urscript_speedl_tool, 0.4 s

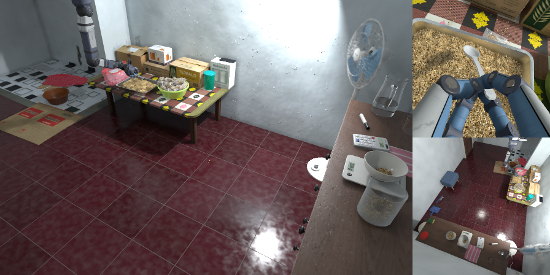R -618 1012 2366, 36 63 69, 64 37 -67, 0, tips 0 -3 143, 7 0 145, -4 5 144, -9 -2 145. Base. Camera 1172, 1 59 81, 100 -2 0

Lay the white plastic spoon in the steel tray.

speedl(in_tool([-0.061, 0.029, 0.061, 0.04, 0.10, -0.01]), a=5)
rq_move(255)
set_thumb([0.000, 0.000, 0.000])
set_index([0.000, 0.000, 0.000])
set_middle([0.000, 0.000, 0.000])
set_ring([0.000, 0.000, 0.000])
set_base([0.000, 0.000, 0.000])
